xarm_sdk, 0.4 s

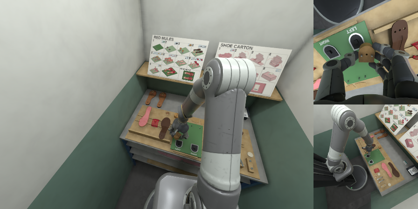R 481 75 899, 0 2 -100, 55 84 2, 39, tips 0 -30 175, 30 26 178, 0 32 179, -30 21 176. Base. Camera 19 168 1711, 67 10 -73, 15 -99 0
arm.set_servo_cartesian([480.9, 74.8, 899.1, 179.0, -0.7, 146.8])
arm.set_gripper_position(220)
arm.move_thumb(0.0, -30.3, 175.2)
arm.move_index(30.3, 25.9, 177.6)
arm.move_middle(0.0, 32.5, 178.6)
arm.move_ring(-30.3, 21.1, 175.9)
base.move(0.0, 0.0, 0.0)

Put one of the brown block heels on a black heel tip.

arm.set_servo_cartesian([452.1, 55.8, 886.4, 178.8, -1.1, 168.8])
arm.set_gripper_position(138)
arm.move_thumb(0.0, -17.6, 171.3)
arm.move_index(30.3, 19.1, 175.8)
arm.move_middle(0.0, 18.6, 175.5)
arm.move_ring(-30.3, 21.2, 176.2)
